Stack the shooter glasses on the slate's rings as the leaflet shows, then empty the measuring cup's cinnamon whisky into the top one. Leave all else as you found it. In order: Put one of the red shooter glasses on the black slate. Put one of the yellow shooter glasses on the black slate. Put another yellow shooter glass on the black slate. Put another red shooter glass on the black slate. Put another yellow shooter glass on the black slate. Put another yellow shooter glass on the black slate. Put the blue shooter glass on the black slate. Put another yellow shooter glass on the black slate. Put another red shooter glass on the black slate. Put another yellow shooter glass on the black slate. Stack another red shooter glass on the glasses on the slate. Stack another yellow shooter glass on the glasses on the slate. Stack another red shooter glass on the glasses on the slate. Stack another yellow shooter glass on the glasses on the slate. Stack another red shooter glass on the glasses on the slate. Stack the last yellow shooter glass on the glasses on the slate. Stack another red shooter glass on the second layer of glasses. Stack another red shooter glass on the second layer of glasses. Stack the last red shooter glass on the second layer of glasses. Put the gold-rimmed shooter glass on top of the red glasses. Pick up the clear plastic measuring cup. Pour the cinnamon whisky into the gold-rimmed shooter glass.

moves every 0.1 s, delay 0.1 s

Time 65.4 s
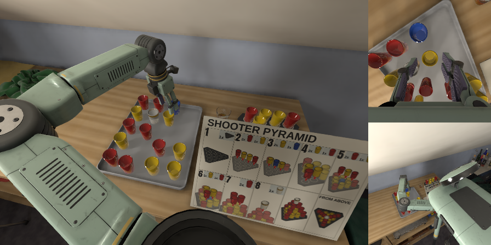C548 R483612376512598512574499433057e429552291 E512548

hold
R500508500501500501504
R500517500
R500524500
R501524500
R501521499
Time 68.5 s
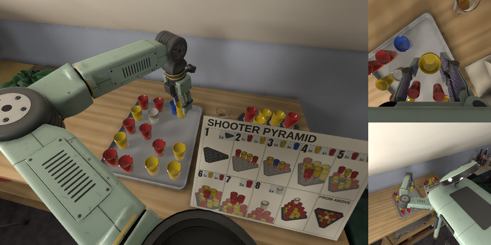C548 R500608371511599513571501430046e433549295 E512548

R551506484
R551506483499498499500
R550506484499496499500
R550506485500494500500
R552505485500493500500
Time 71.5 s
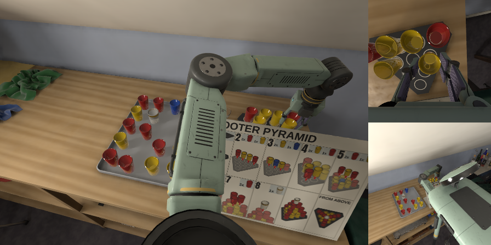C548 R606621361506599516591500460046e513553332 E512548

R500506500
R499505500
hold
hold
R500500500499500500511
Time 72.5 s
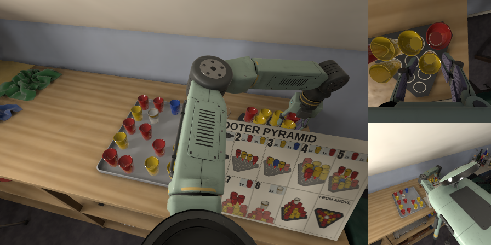C548 R606624361507599515591500459057e514554332 E512548

R499481498
R495472499501501500500
R488468500502503500500
R474477504506505498500
R460488509511507495500
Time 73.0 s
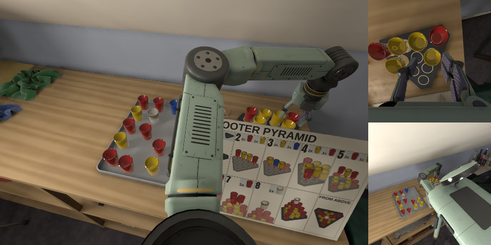C548 R602612361508598518590501457057e511549331 E512548

R451498513512507494500
R449503514511506495500
R448505515507506497500
R449505515503507499500
R447504515499508501500
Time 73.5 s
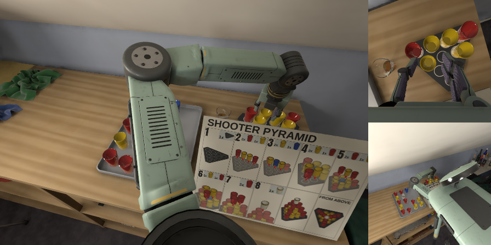C548 R577611368519592533585502447057e481545327 E512548

R447504515496509503500
R448503514495510505500
R448502514494510506500
R447500514494510507500
R447498514494510507500
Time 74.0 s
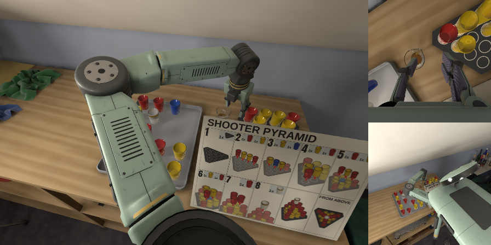C548 R552613374518595525575503434057e460549319 E512548

R447497514494509507500
R447497514494508507500
R448498514496507506500
R448498514497507505500
R448498513497506505500
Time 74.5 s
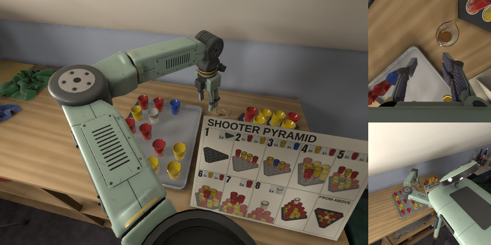C548 R521611382509599512562504422057e450550313 E512548

R448499513498505504500
R453501511499504503500
R458502510499503502500
R469502508500503501500
R477502506
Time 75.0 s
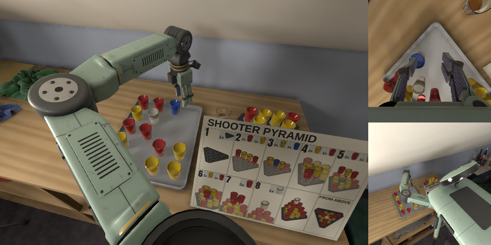C548 R496611388505600508555504417057e444551308 E512548

R487501503
R495500501500500501500
hold
hold
R500500500500500500465
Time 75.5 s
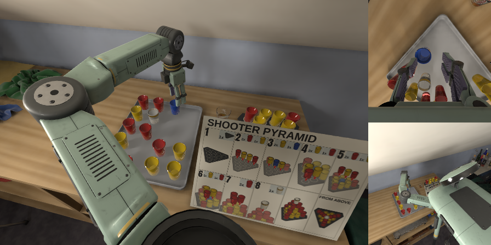C548 R492612389505600508554505416057e442552307 E512548

hold
hold
hold
hold
hold
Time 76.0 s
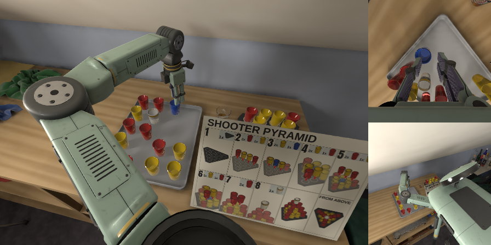C548 R492612389505600508554505416036e442552307 E512548

hold
hold
R500502501
R501509501
R501517501
R501523501
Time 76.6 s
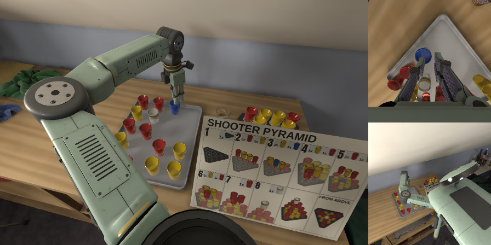C548 R492613390505600508554505416022e442553307 E512548

R500524500
R500521500
R499516500
R500510500
hold
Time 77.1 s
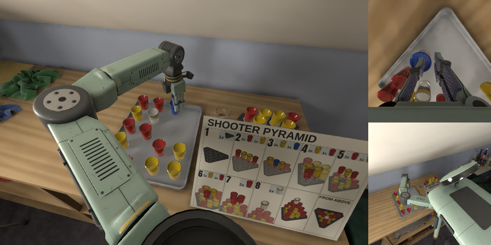C548 R492624390505600508554504416022e442558308 E512548

hold
hold
R500500500500500500478
hold
hold
hold
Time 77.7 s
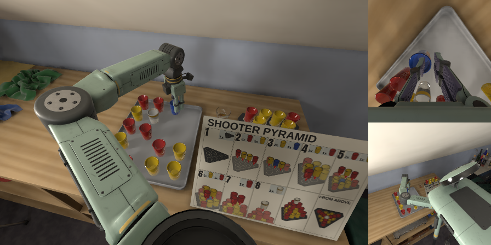C548 R492625390505600508554505416020e442558308 E512548

hold
hold
hold
hold
R500495500
